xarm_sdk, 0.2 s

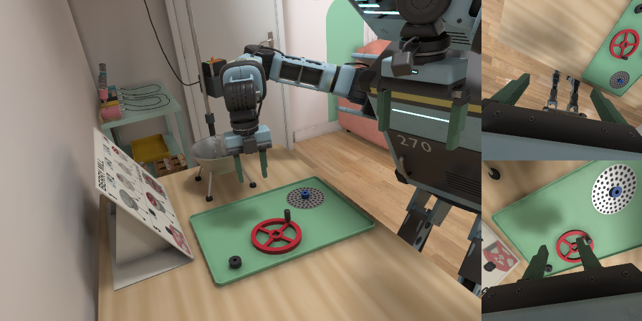R 514 -243 1004, 2 5 -100, -91 42 0, 51. L 414 124 1185, 0 0 -100, 0 -100 0, 110. Base. Camera 933 425 1442, -45 -77 -45, -82 56 -14
right.set_servo_cartesian([514.2, -242.9, 1004.0, 179.9, 3.1, -114.9])
right.set_gripper_position(397)
left.set_servo_cartesian([414.0, 124.0, 1185.4, 180.0, 0.0, 0.0])
left.set_gripper_position(850)
base.move(0.0, 0.0, 0.0)

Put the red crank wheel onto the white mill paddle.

right.set_servo_cartesian([521.5, -200.7, 975.9, 180.0, 1.5, -117.1])
left.set_servo_cartesian([414.1, 123.9, 1185.3, 179.9, 0.0, 0.1])
base.move(-0.1, -0.1, 0.0)
